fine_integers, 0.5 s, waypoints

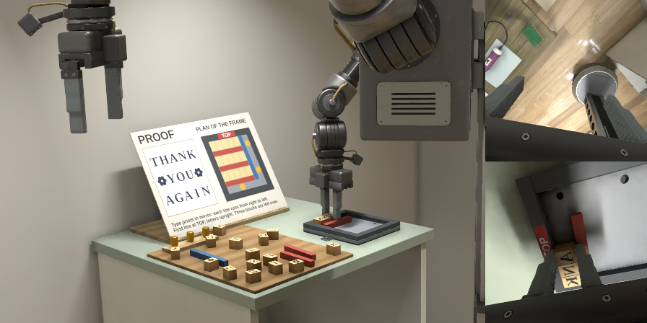R 297 -534 42, 1 0 -100, -84 54 -1, 27. L 461 469 457, 0 0 -100, 0 -100 0, 110. Camera -31 1496 621, 26 -94 -21, -97 -26 -4
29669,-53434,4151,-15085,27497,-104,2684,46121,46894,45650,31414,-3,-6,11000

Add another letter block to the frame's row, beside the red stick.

29862,-53363,4137,-15081,27493,-109,4184,46122,46902,45651,31412,-9,-4,11000
